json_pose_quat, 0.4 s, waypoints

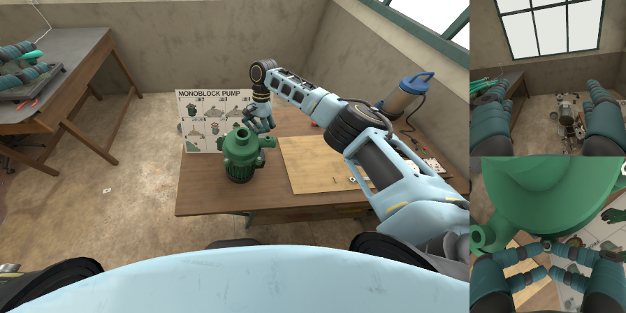R 532 -128 193, -31 1 -95, 70 68 -21, 9, tips 19 -13 110, 19 12 108, -19 9 108, -19 -9 108. L 477 426 527, 100 4 -7, 3 -99 -14, 112, tips 19 66 131, 19 -66 131, -19 -66 131, -19 66 131. Base. Camera 123 -4 675, 53 -4 -84, -8 -100 0
{"right": {"position": [0.532, -0.128, 0.193], "rotation": [0.144, -0.395, -0.906, 0.055], "gripper": 0.009, "thumb": [0.019, -0.013, 0.110], "index": [0.019, 0.012, 0.108], "middle": [-0.019, 0.009, 0.108], "ring": [-0.019, -0.009, 0.108]}, "left": {"position": [0.477, 0.426, 0.527], "rotation": [0.062, -0.731, 0.036, -0.678], "gripper": 0.112, "thumb": [0.019, 0.066, 0.131], "index": [0.019, -0.066, 0.131], "middle": [-0.019, -0.066, 0.131], "ring": [-0.019, 0.066, 0.131]}, "base": [0.000, 0.000, 0.000]}

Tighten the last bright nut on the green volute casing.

{"right": {"position": [0.538, -0.119, 0.192], "rotation": [0.150, -0.120, -0.981, 0.011], "gripper": 0.001, "thumb": [0.019, -0.011, 0.109], "index": [0.019, 0.008, 0.109], "middle": [-0.019, 0.006, 0.109], "ring": [-0.019, -0.005, 0.110]}}
